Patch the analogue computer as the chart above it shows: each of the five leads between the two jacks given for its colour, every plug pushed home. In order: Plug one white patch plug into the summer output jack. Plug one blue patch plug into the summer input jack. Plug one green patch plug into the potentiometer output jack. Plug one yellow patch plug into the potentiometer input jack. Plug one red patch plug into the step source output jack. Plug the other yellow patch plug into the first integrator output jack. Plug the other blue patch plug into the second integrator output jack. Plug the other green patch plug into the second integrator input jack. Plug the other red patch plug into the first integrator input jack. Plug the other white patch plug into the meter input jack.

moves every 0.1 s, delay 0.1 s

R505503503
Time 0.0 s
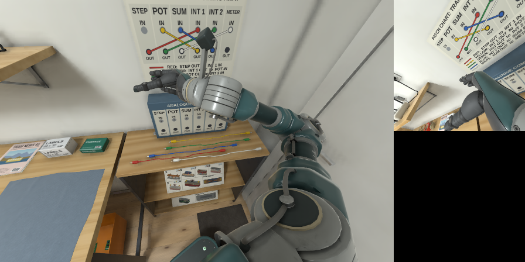C545 R472539338401512505506511599096t515488623i521606624m504606625r487607622l472604602e594575326

R506506509498501501500 B501501496
B505505484
B509510468
B514514453
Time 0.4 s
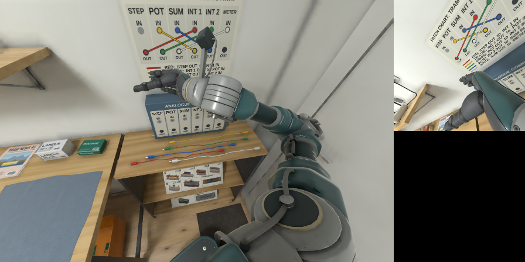C545 R472539340401511506507512599096t515488623i521606624m504606625r487607622l472604602e593576327

B517518442
B520520434
B521521431
B521520431
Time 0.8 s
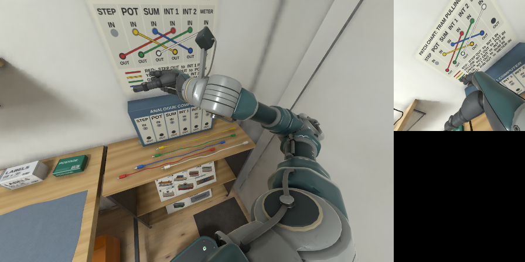C545 R472539340401512506507512599096t515488623i521606624m504606625r487607622l472604602e592576328

B519519435
B517517442
B513513452
B509508465
